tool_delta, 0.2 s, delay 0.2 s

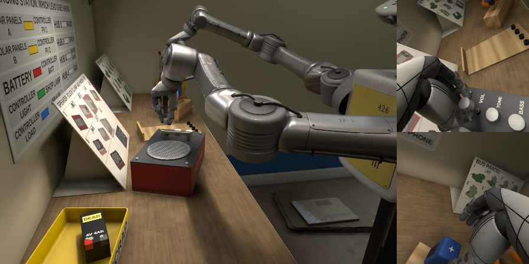R -105 176 1325, -1 100 -2, -95 0 32, 70, tips 12 8 134, 25 94 136, 7 94 135, -11 94 132. L -97 301 882, 0 100 -1, 57 -1 -82, 12, tips 16 -37 133, 26 -66 135, 7 -65 134, -11 -47 60. Base. Camera 1271, 1 36 93, 100 -2 0

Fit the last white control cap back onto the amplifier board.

R500500500t500500500i500501500m500500500r500500500 L499498503503502500488t501477491i497514495m499512495r500500500
